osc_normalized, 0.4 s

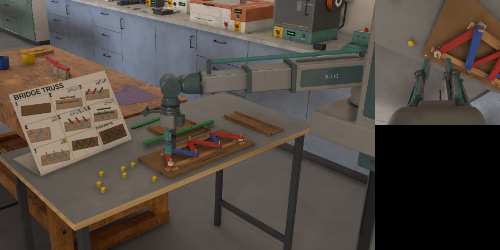R 448 597 94, 0 0 -100, 50 -87 0, 34. Base. Camera -697 1525 790, 69 -61 -38, -66 -75 1

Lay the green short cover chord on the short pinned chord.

[0.000, 0.000, 0.006, 0.000, 0.000, 0.000, 0.29, 0.000, 0.000, 0.000]
